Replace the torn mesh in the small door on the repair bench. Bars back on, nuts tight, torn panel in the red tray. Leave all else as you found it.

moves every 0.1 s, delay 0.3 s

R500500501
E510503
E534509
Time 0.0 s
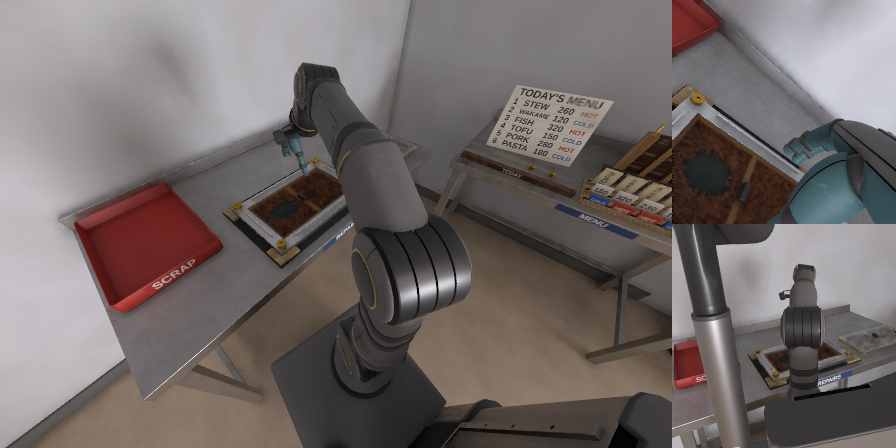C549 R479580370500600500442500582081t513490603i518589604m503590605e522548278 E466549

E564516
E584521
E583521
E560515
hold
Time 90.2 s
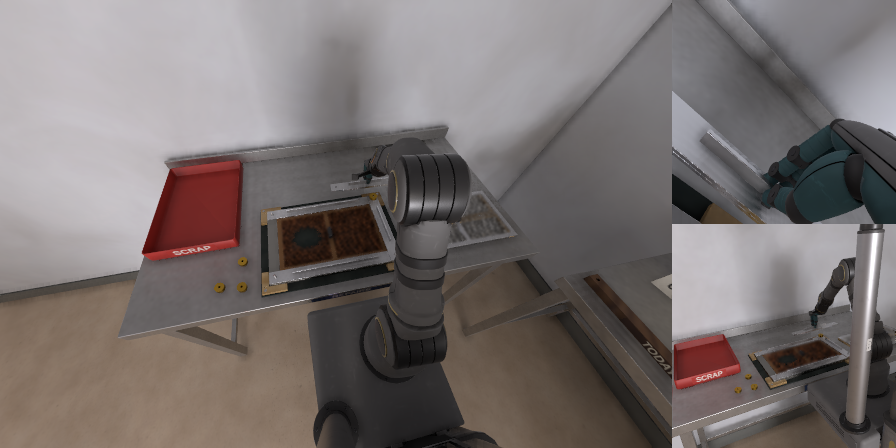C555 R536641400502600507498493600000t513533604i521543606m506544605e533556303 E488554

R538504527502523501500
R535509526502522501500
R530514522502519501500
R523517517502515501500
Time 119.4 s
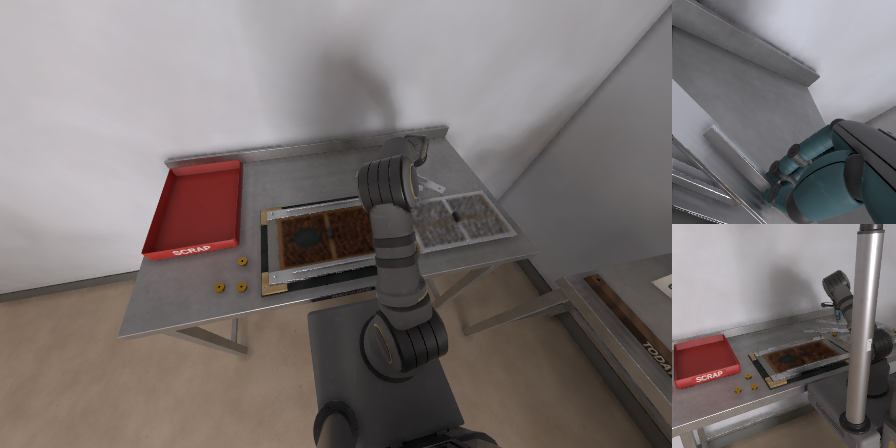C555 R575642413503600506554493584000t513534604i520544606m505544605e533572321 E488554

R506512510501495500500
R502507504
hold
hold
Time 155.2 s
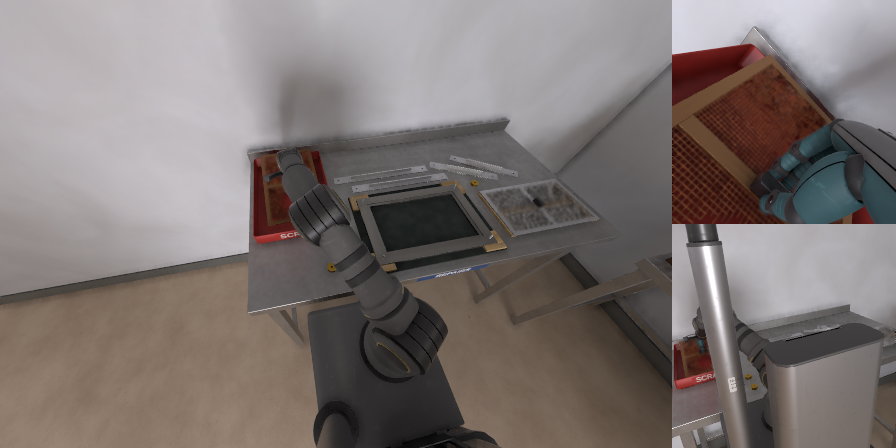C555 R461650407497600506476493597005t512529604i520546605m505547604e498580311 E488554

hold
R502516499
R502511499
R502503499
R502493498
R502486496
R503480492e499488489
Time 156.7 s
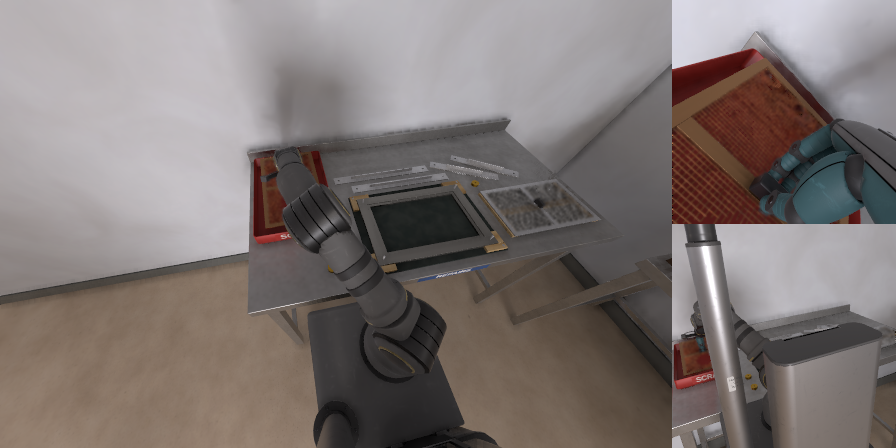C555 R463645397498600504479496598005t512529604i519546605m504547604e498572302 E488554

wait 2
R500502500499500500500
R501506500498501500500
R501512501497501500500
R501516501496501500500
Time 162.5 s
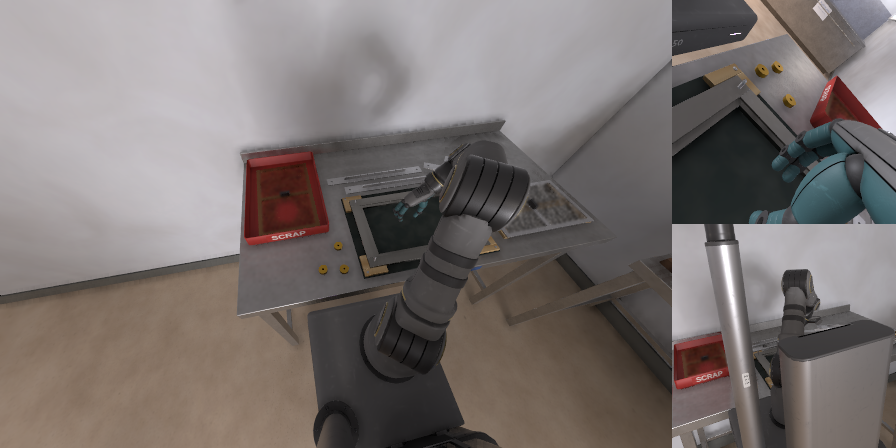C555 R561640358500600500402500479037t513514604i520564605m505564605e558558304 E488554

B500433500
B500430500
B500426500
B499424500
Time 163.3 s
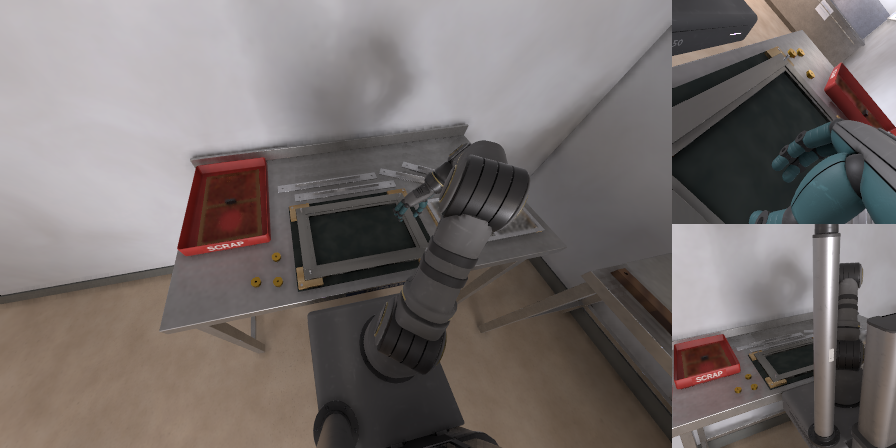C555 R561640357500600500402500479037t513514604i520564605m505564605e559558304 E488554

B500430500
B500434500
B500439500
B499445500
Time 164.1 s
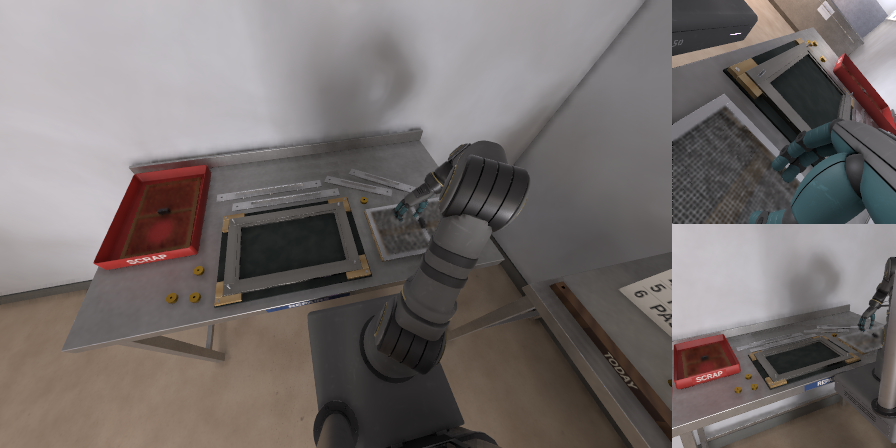C555 R561640357500600500402500479037t513514604i520564605m505564605e557558304 E488554

B500485500
hold
hold
hold
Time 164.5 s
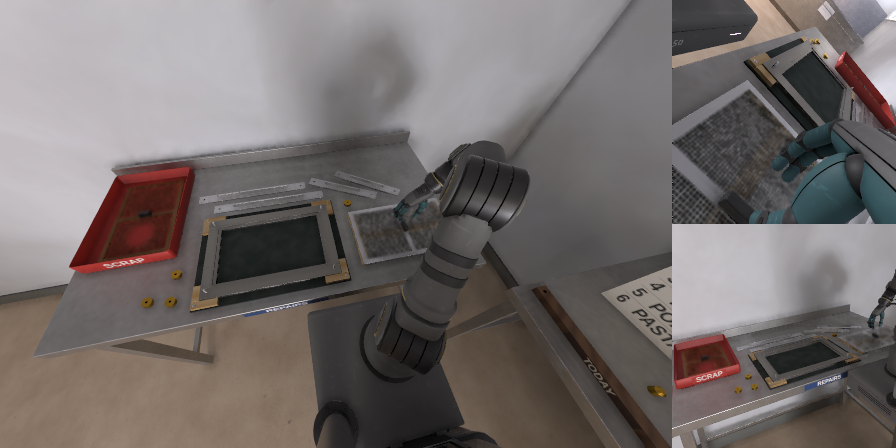C555 R561640358500600500402500479037t513514604i520564605m505564605e555558304 E488554

hold
hold
R500503500t500503500i500498500m500497500
R499507500t500505500i500496500m500495500
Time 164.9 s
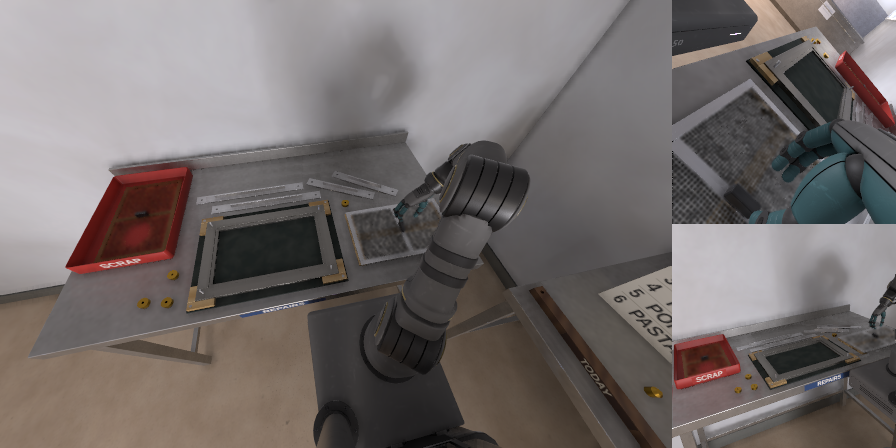C555 R561640358500600500402500479037t513514604i520564605m505564605e555558304 E488554

R498514500i500496500m500495500
R497520500t500504500i500496500m500495500
R497523499t500503500i500496500m500495500
R497524499500499500500t500503500i500496500m500495500
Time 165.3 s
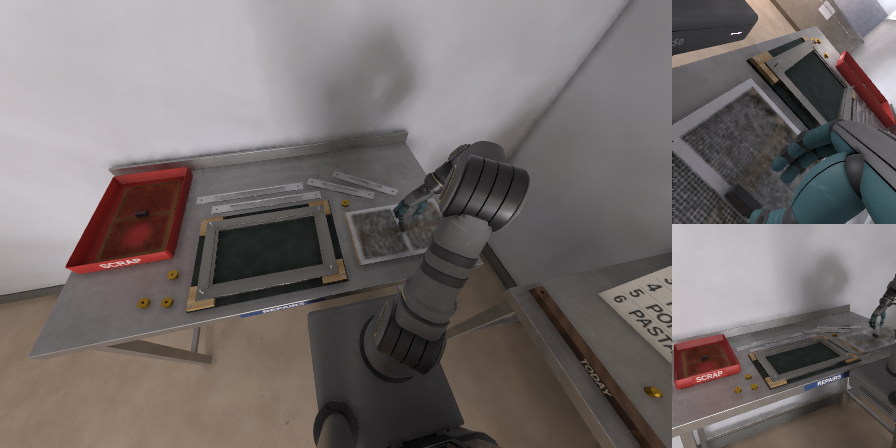C555 R561642357500600500402500479031t513517604i520562605m505561605e555559304 E488554

R498521499t500503500i500496500m500495500
R499517500t500503500i500496500m500495500
R500512500t500503500i500496500m500495500
R500508500t500504500i500496500m500495500
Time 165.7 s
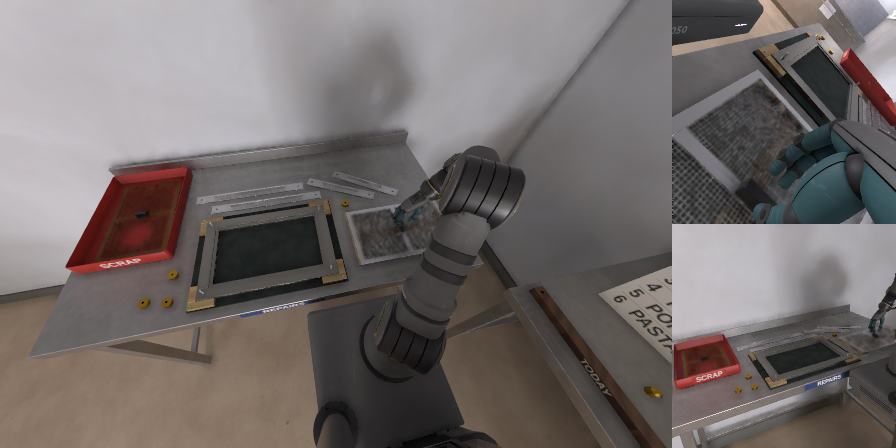C555 R560649357500600500402500478023t513521604i520557605m505555605e556561307 E488554

Ri500496500m500495500
Rt500504500i500496500m500500499
Rt499504500i500495500
Rt499499500i500495500m500502500
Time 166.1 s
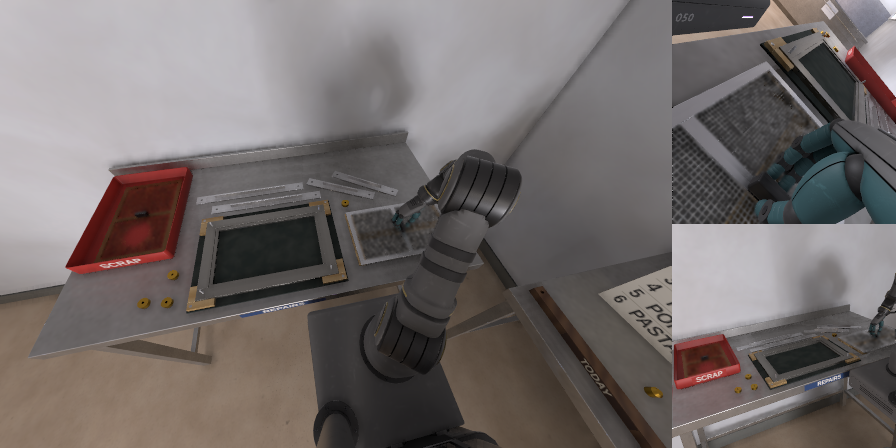C555 R560653357500600500402500478014t513524604i520553605m505549606e557562308 E488554

Ri500495500
Rt501509498i499496499m500496499
R501499501t503528489i498489495m499488494
R501498501t506541476i496483490m499481489
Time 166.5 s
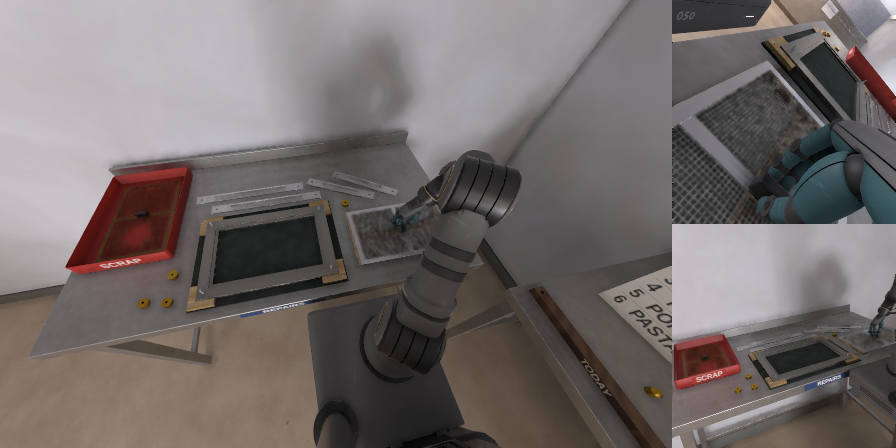C555 R560653357500600500402500478011t513526605i520548606m505550605e557562308 E488554

R500495501t507541473i496479488m499481488
R500492500t507541473i495478488m499480488
R500488500t507540474
R500487500i495477488
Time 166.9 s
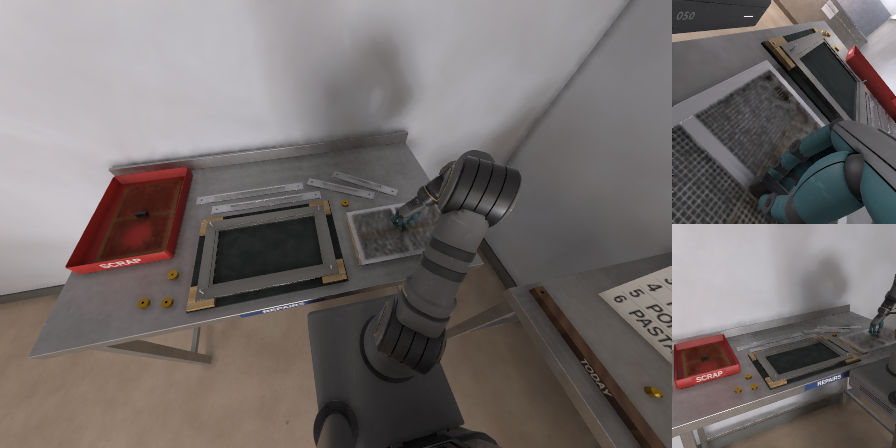C555 R560653357500600500402500478006t513529604i521548605m504548604e557562308 E488554

R500488500
R500490500
hold
hold
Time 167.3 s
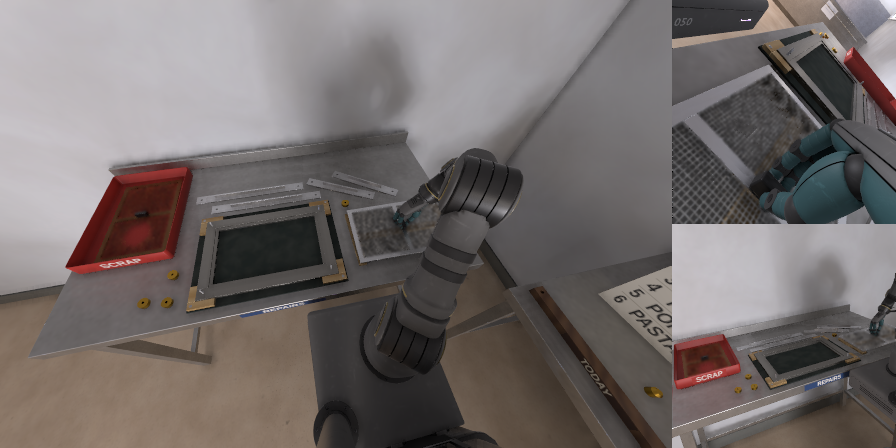C555 R560650357500600500402500478005t513530604i520548605m505548604e556561307 E488554

hold
hold
R500496501
R499493500
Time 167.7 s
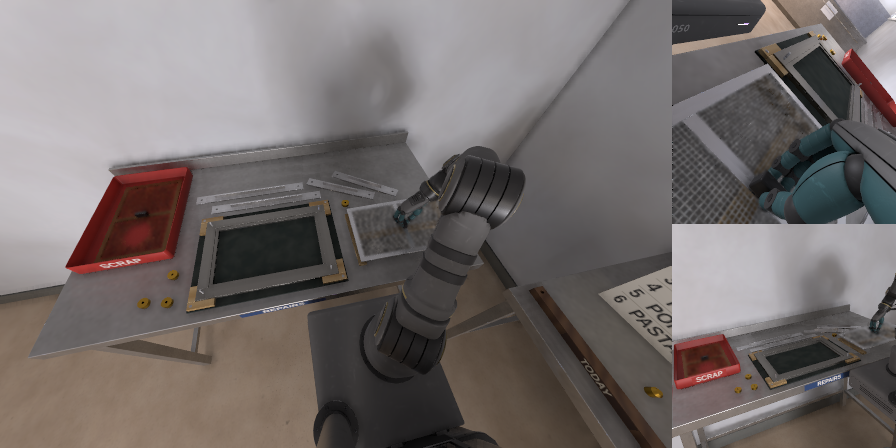C555 R560648357500600500402500478005t513530604i520548605m505548605e556560306 E488554

R495487500
R489482498
R478480497
R466480494
R452485492
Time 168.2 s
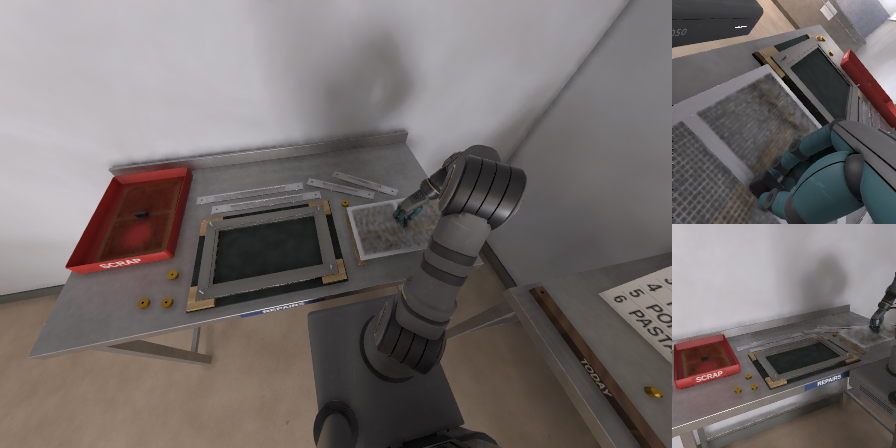C555 R559645357500600500402500478005t513530604i520548605m505548605e555559305 E488554

R442491491500500501500
R435495490
R433498490
R432499489500499501500
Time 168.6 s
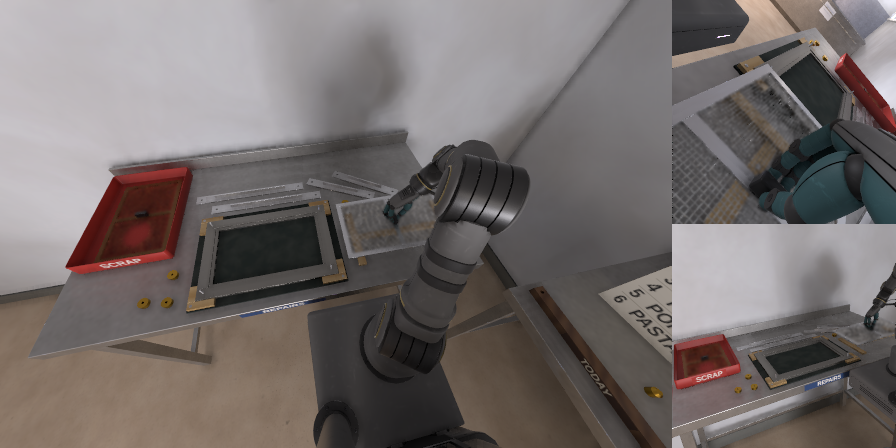C555 R545639355500600500402500478005t513530604i520548605m505548605e549554299 E488554

R432499489
R432499489
R433499488
R433499488499500501500
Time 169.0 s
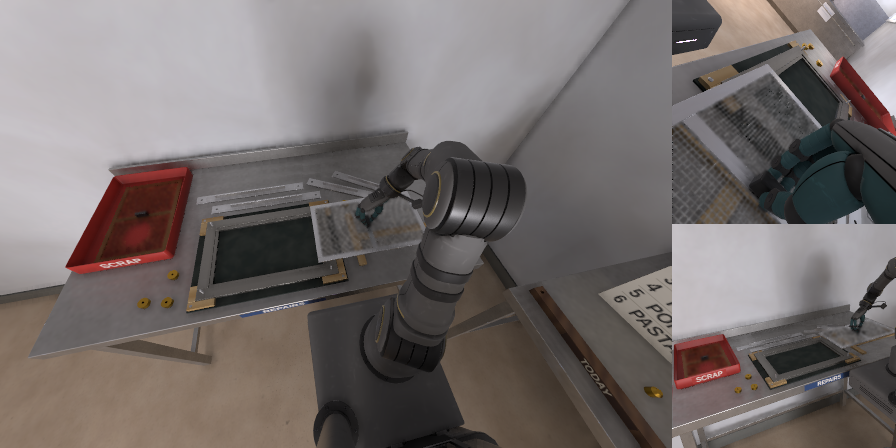C555 R523639351499600500403499478005t513530604i520548605m505548605e543551294 E488554

R433499489
R433499489500500502500
R432499489t505539474i495476487
R432499489
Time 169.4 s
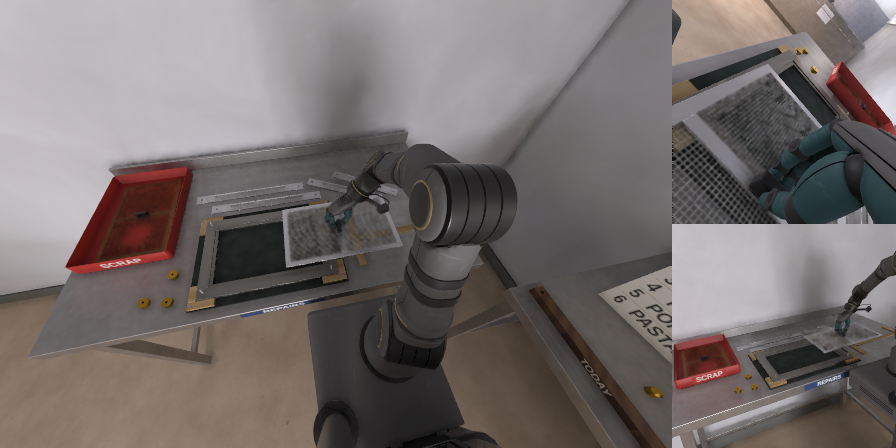C555 R501639347499600499403499477005t513530604i520548605m505548605e539550292 E488554

R432499489500499501500
R433500490
R435502490
R440507490500500501500
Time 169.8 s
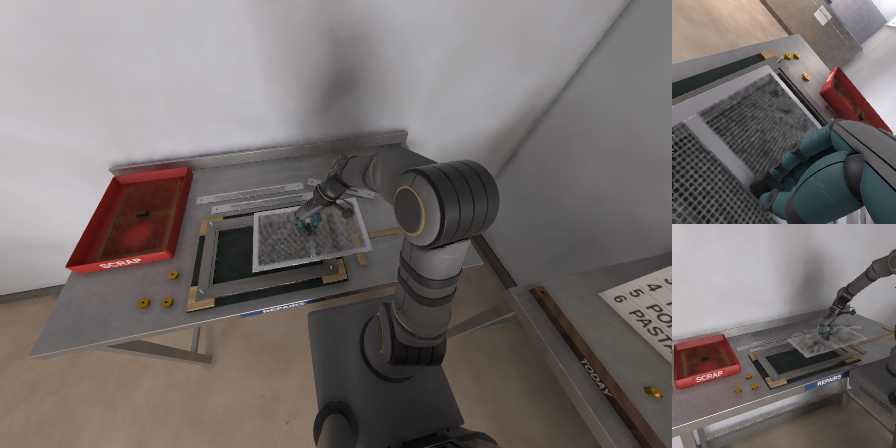C555 R479639343498600500403498477005t513530604i519548605m505548605e534551293 E488554

R447512491
R459518494
R471521496
R484521498500500501500
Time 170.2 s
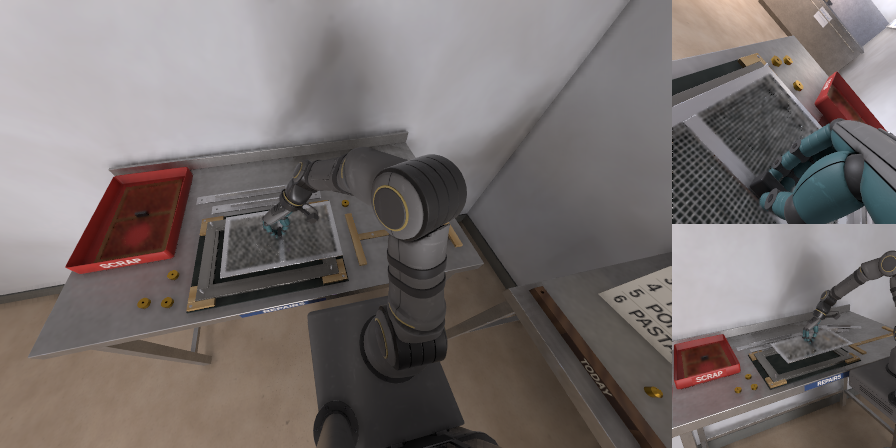C555 R459641339498600499403498476005t513530604i519548605m505548605e529554298 E488554

R493518499
R499513501
R501508501
R501504501
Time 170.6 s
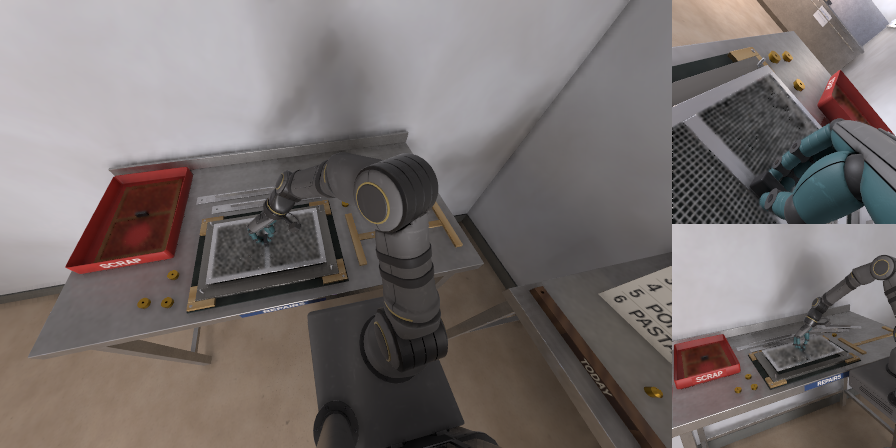C555 R451648338497600499403497476005t513530604i519548605m505548605e525557304 E488554

hold
hold
hold
R501500500
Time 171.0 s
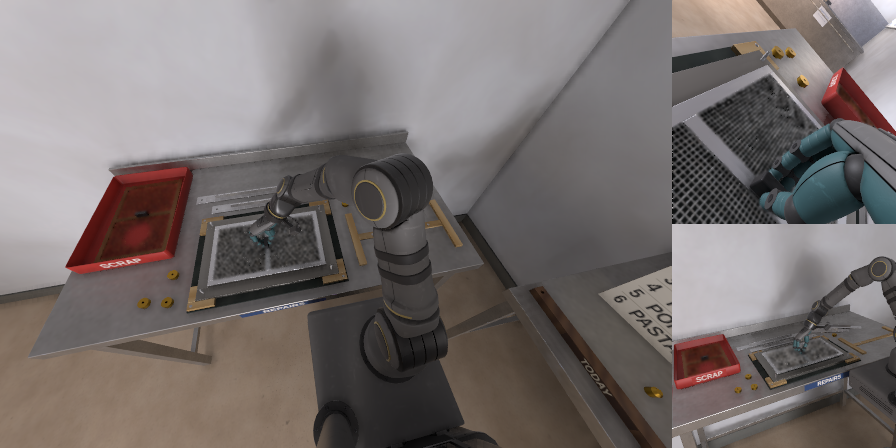C555 R451650338497600499403497476005t513530604i519548605m505548605e525558305 E488554

R502501500500500501500
R502502500
hold
R501502501
R501503500
R501504500
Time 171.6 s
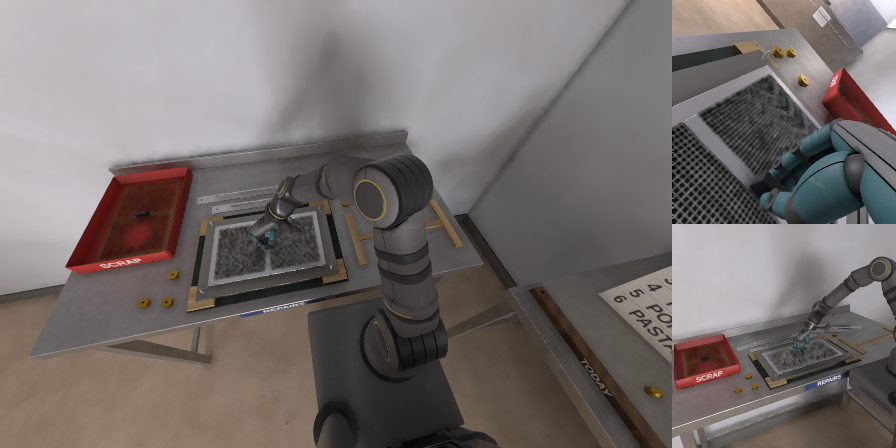C555 R452651338496600499403496477005t513530604i519548605m505548605e525559305 E488554

R500503500
R500502500
hold
hold
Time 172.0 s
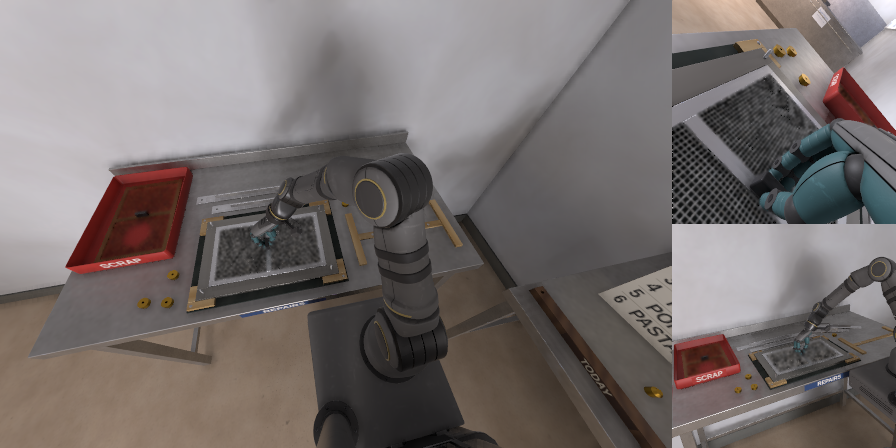C555 R452652338496600499403496476005t513530604i519548605m505548605e525559306 E488554

hold
R501499501t502522490i498487494m499489494
R501498501t500499500i500499500m500499500
R501496501i500501500m500501500
R501494500t500499500i500502500m501502500
R501489501t500500499i500502500m500502500
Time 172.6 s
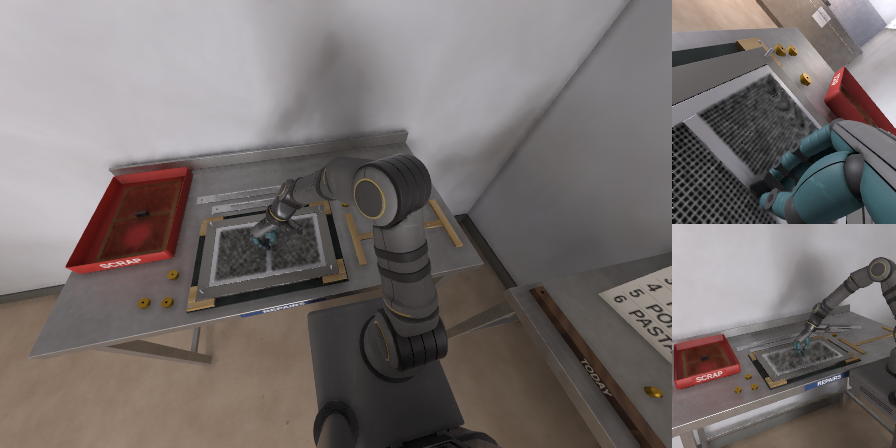C555 R451652338496600499403496476006t513529604i519548605m505548605e525559306 E488554

R500484502500501500500t500499500i500503500m500503500
R499477507500505500500t500493500i500508500m500508500
R498474512500511500500i500507500m500507500
R497476521499519499500t500495500
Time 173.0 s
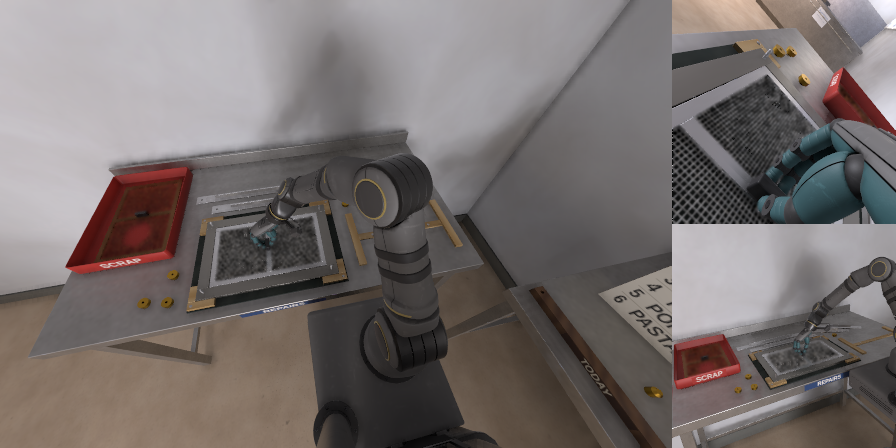C555 R452650338496600499403496477011t513527604i520551606m505550605e525558305 E488554

R495480529499527499500
R493487536499533499500
R492492539499537499500
R492496541499538499500
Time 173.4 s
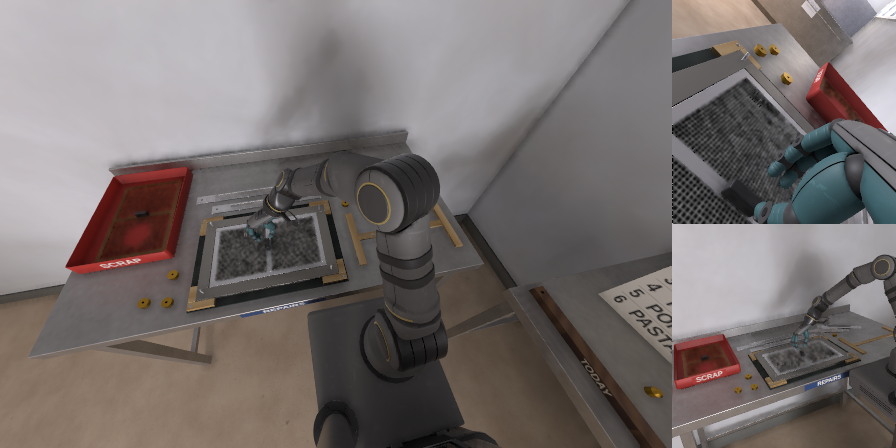C555 R451643343497600499401496490024t513521604i520558606m505557605e525556301 E488554

R492498542499539499500
R492499542500539499500
R492500543500540499500
R492503542500540499500
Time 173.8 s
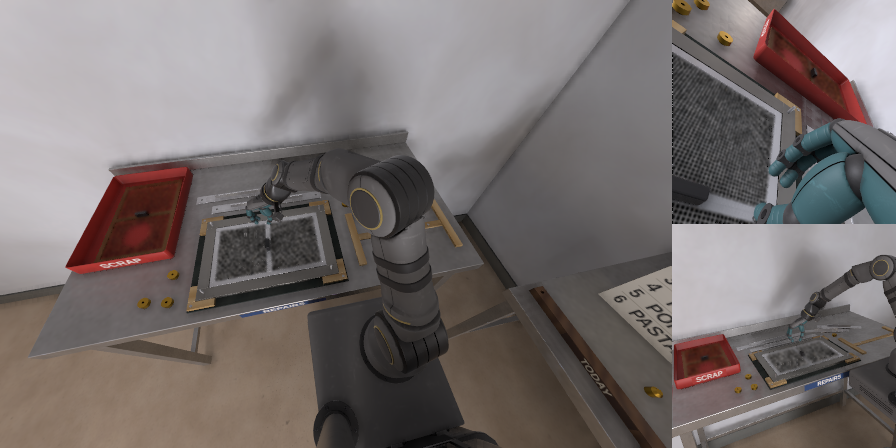C555 R448640355498600499404498530025t513521604i520558606m505558605e521557300 E488554

R491506543501540499500
R491511542501539499500
R491516542501538499500
R493520538501535499500e450544497
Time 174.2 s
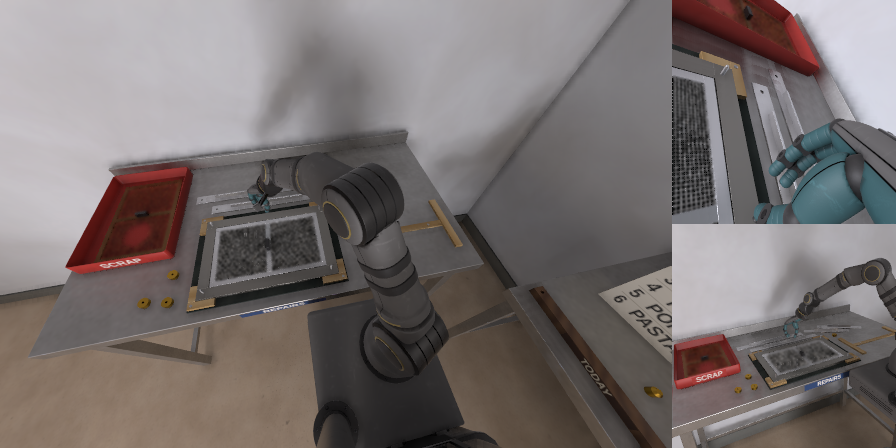C555 R445641369499600498427500568025t513521604i520558606m505558605e509561298 E488554

R494522533501531499500
R495519524501524499500
R497514517501516499500
R499508509501509499500
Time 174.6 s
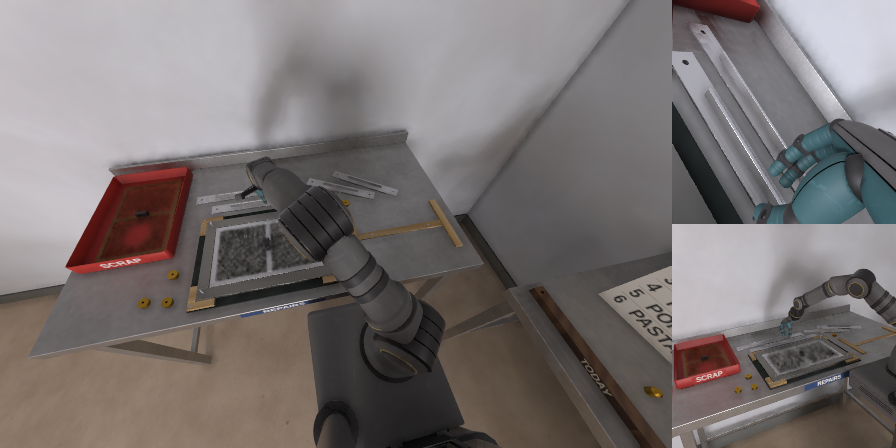C555 R442646382499600499460501592025t513521604i520558606m505558605e493573297 E488554

hold
hold
hold
hold
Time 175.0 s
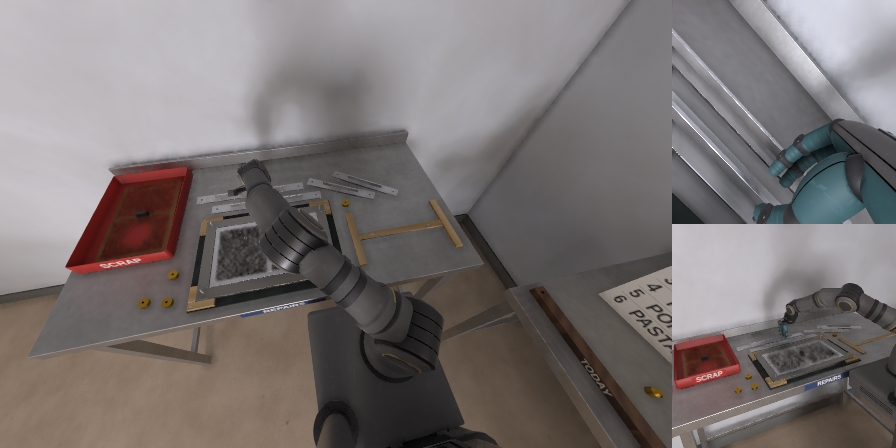C555 R441650387500600500478500598025t513521604i520558606m505558605e488581298 E488554

R502502501t500504501i500494500m500495500
R502504501
R502508500500501501500t500504500i500494499
R502510500t500505500i500493500m500495500
R501512500t500505500m500495500
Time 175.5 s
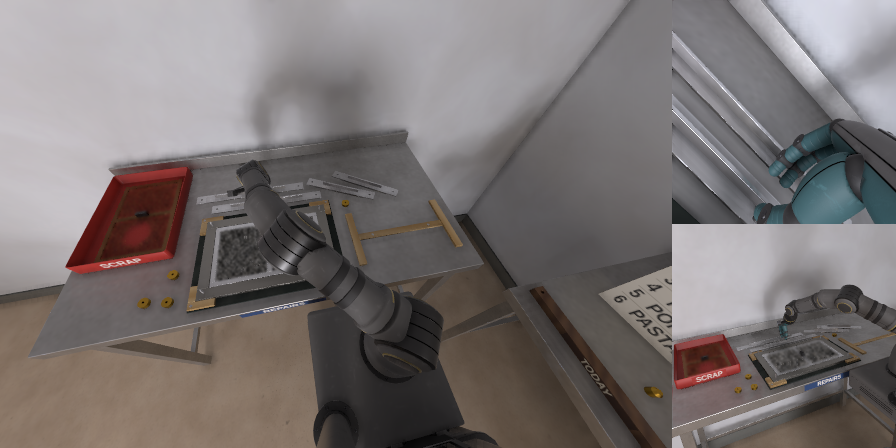C555 R441651387500600500478500598021t513522604i520556606m505556605e488581298 E488554

R501511500i500495500m500495500
R501509500t500505500i500493500m500495500
R501506500t500505500m500495500
Rt500506500i500498499m500495500
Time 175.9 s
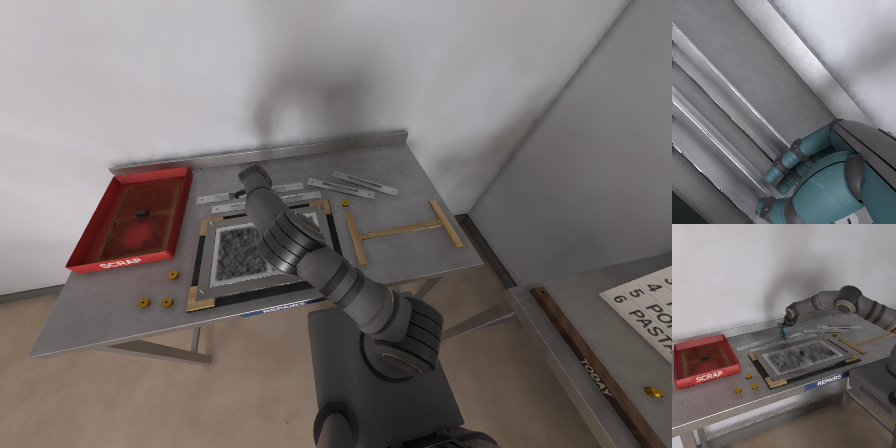C555 R441654387500600500479500598009t513527605i520548606m505550605e487583298 E488554

Ri500500499m500495500
Rt502518493i497489496m500493496
Rt505533481i495481491m499486490
Rt507543468i493476486m498481485
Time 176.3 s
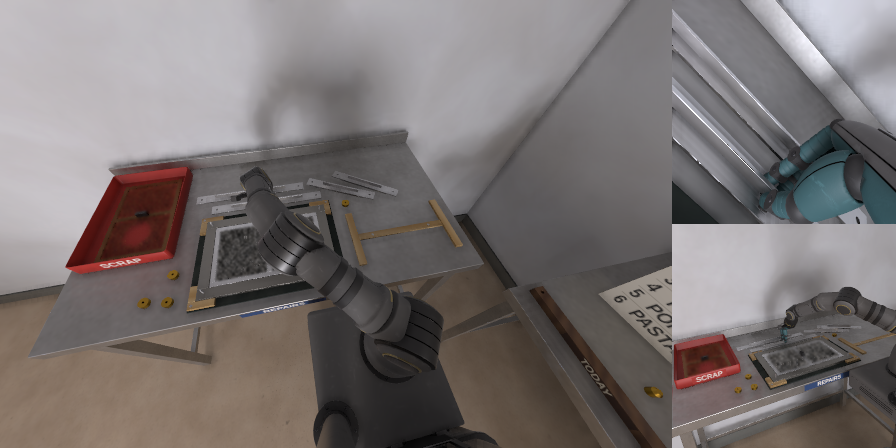C555 R441656387499600500479500598001t513531605i520544606m505545606e487583298 E488554

Rt507541469
R501499500t507542470i492475486m498480487
R501498500
R501495500
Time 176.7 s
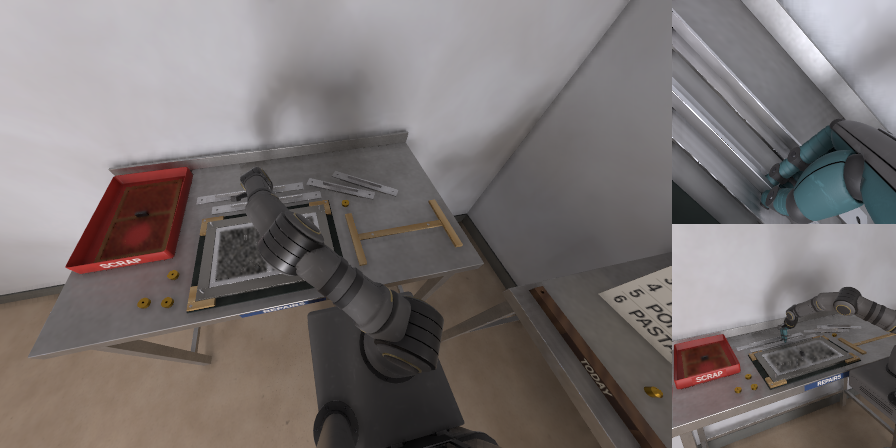C555 R441656387499600500479500598000t513533604i520543606m505543604e487583298 E488554

R501491501
R501488501
R501486501
R501487500
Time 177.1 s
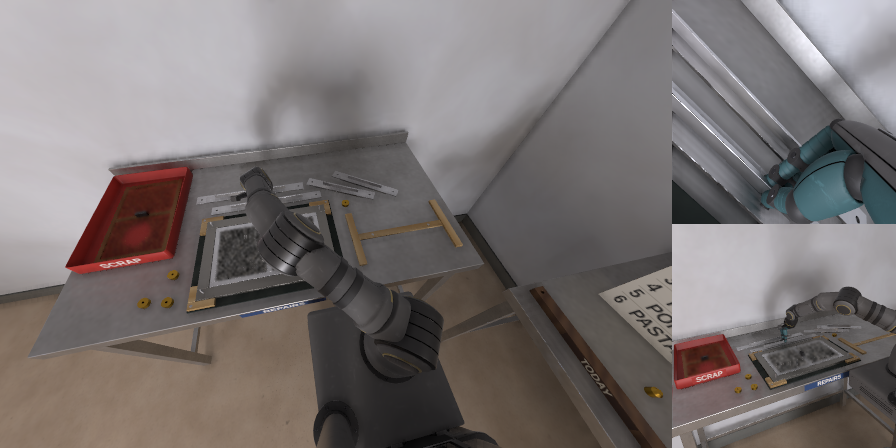C555 R441656387500600500479500598000t513533604i520542605m505543605e487583298 E488554

R501489500
R501493500
hold
hold
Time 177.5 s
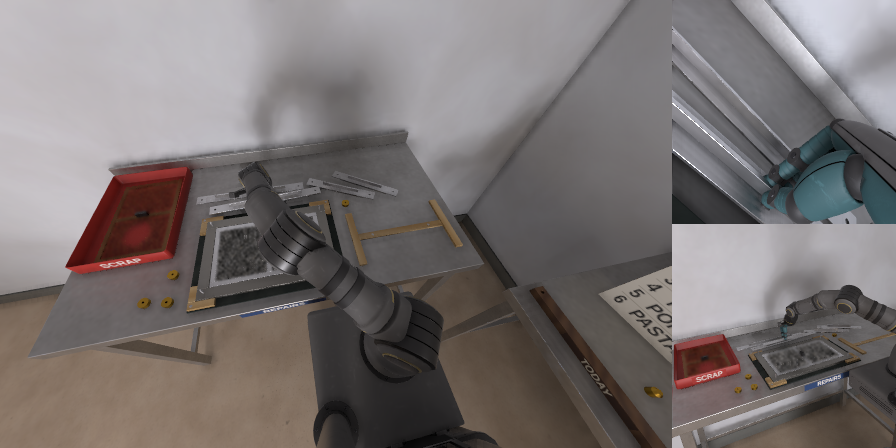C555 R441652387499600500479500598000t512533604i520542605m505543605e488581298 E488554

hold
hold
Ri491477487m498480486e504497504
Re509494508
Re513491511
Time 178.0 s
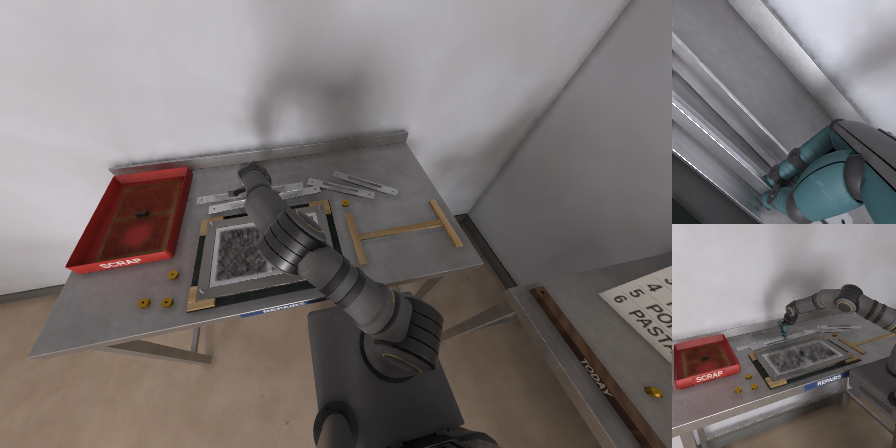C555 R441651387500600500479500598000t512533604i520542605m505543605e488581298 E488554

Re514491513
Re515492514
R500497500
R500494500e511494508
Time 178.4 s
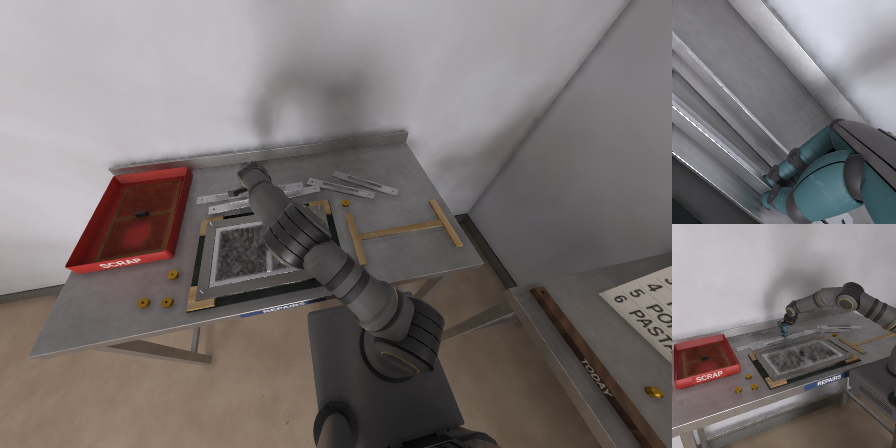C555 R441651387500600500479500598000t512533604i521541605m505543605e491579301 E488554

R501488499
R502482497t509542469i491478487m498480485
R503477490
R505475481
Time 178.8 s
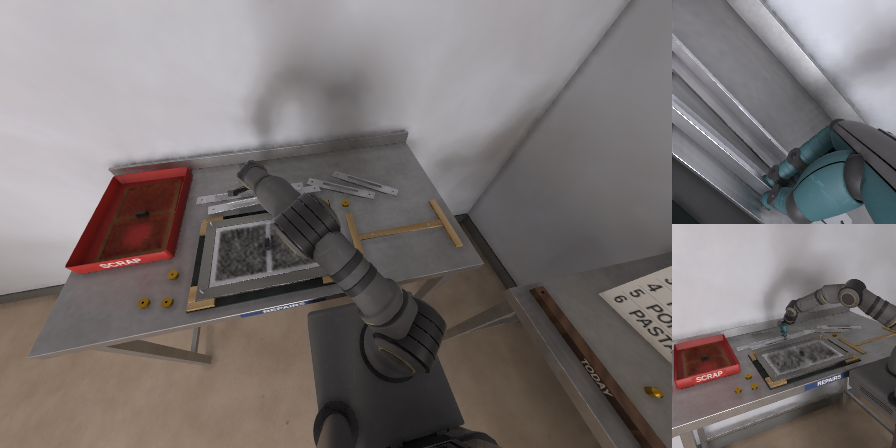C555 R441650387500600500479500598000t512533604i521541605m505543605e495577303 E488554

R508477467501501500500
R511482453
R512488441501502500500
R514494435
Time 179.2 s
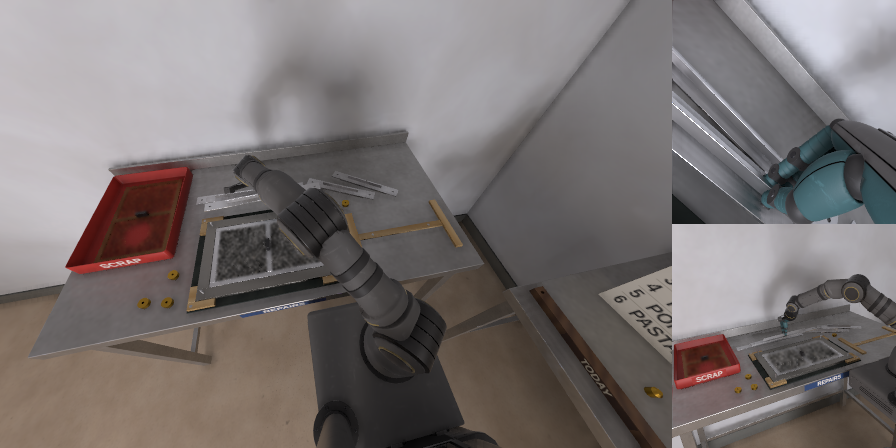C555 R442643382499600500479499598000t513533604i521542605m505543605e497570299 E488554

R515497432501502499500
R516499431501502499500
R516500430501502499500
R516500430501503500500
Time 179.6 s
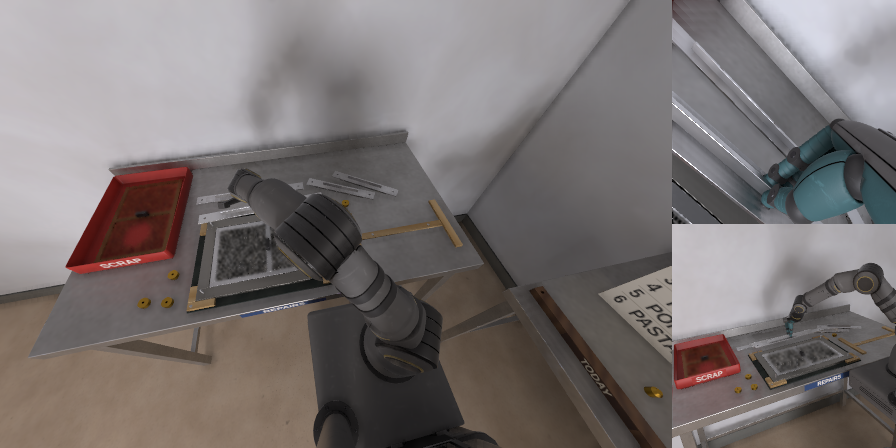C555 R446640363499600502481498598000t513533604i521542605m505543605e502560284 E488554

R515500431
R515500431501503500500
R515501433
R514504435
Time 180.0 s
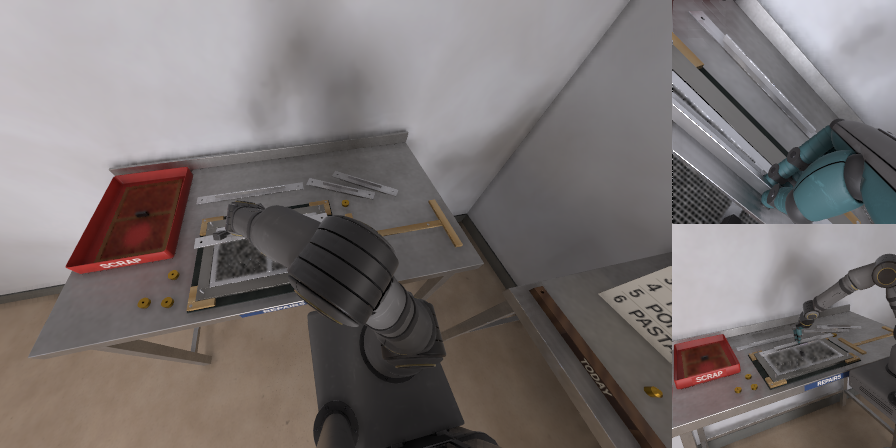C555 R451640340499600504484496599000t513533604i521542605m505543605e511553271 E488554

R513508443501502499500
R510511454
R508512469
R505510482
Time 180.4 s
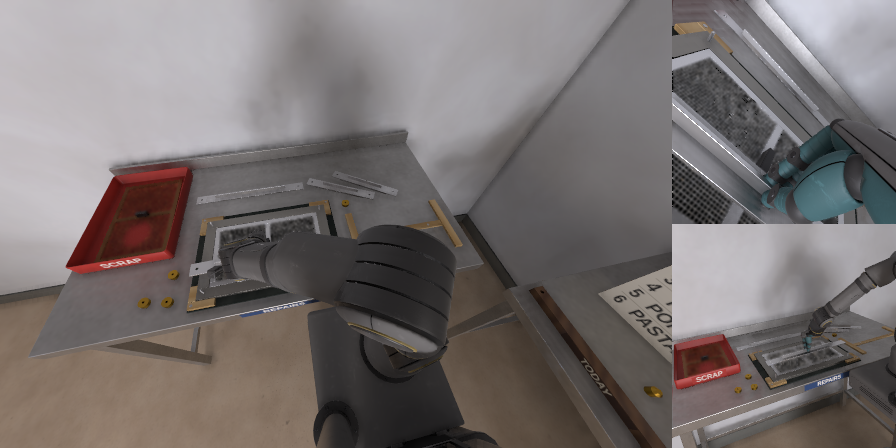C555 R455641319499600505485495599000t513533604i521542605m505543605e521549268 E488554

R503507492
hold
hold
hold
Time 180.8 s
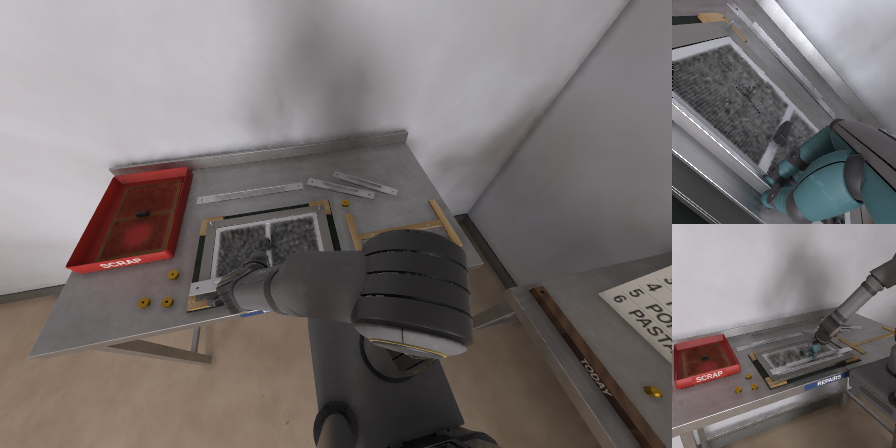C555 R457645311500600506487494599000t513533604i521542605m505543605e521549266 E488554

hold
R500500501500500501500
R500501501500501501500
R501501502501501501500
R501501502
R501501501
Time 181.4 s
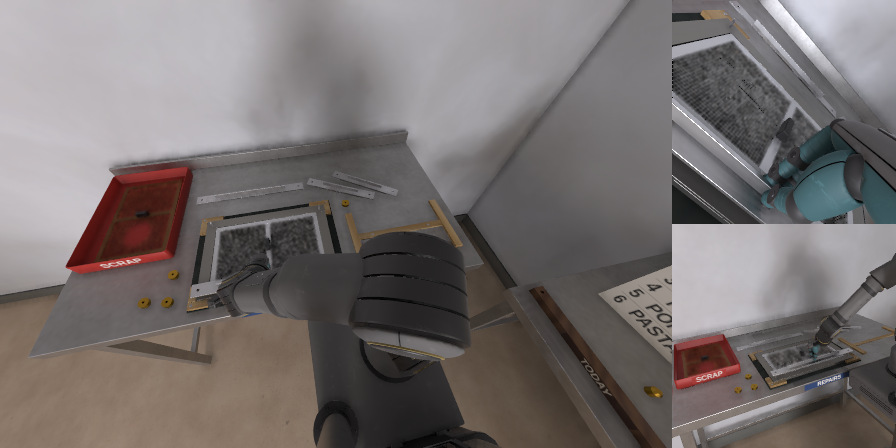C555 R457646311500600505487495599000t513533604i521542605m505543605e521549266 E488554

R501502501
R501503500
R501504501
R501504501
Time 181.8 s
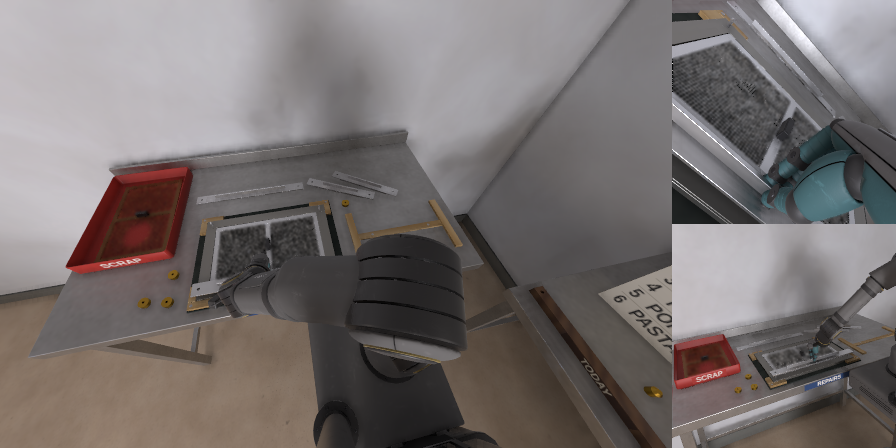C555 R457646311499600506487494599000t513533604i521542605m505543605e520549265 E488554

R501504501
hold
hold
hold
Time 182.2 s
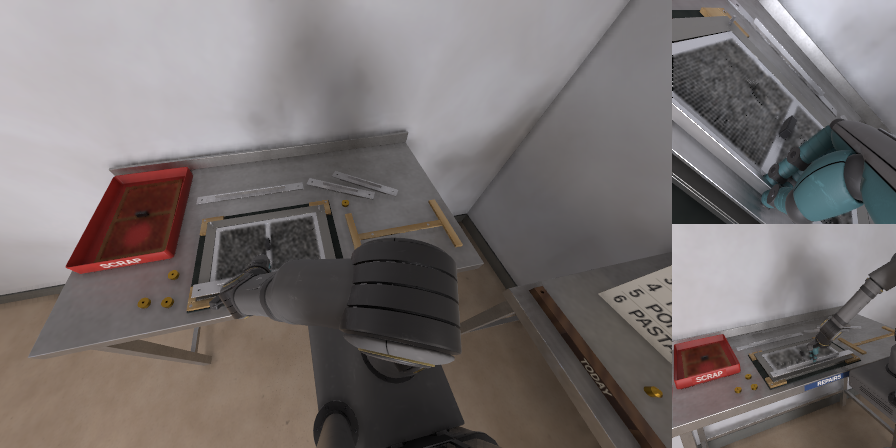C555 R457648311500600506487494599000t513533604i521542605m505543605e519549265 E488554

hold
R501501501
R501503501
R501506501
R501508501t509542469m498479484
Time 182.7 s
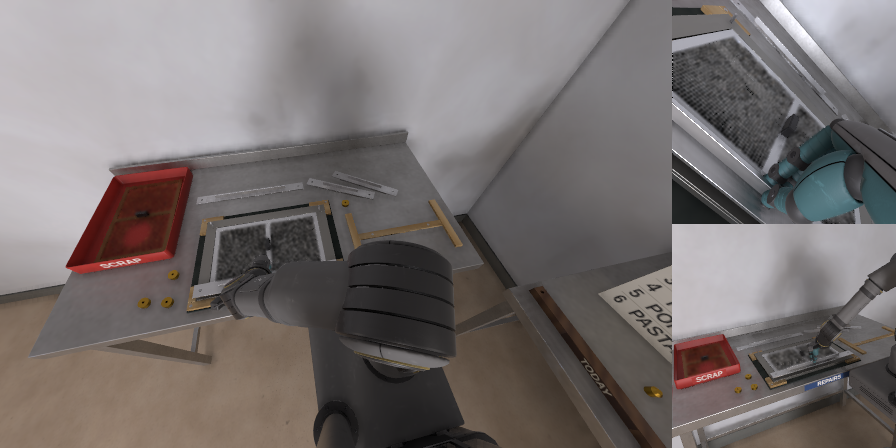C555 R457649311499600506487494599000t513533604i521542605m505543605e518550265 E488554

R501507501
R501506501
hold
hold
